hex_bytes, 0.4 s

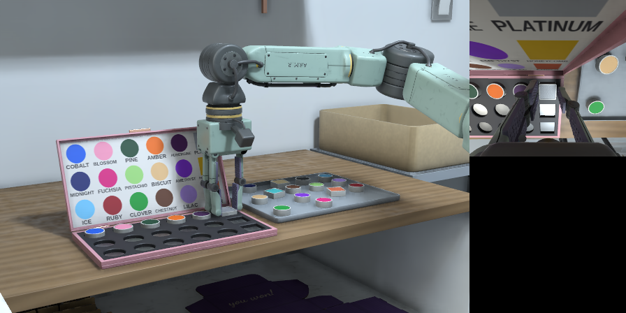R -20 312 1120, 0 100 0, 87 0 49, 35. Base. Camera 345, 0 20 98, 100 1 0

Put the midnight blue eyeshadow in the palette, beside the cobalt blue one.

88AA48697800800800ADD800800800
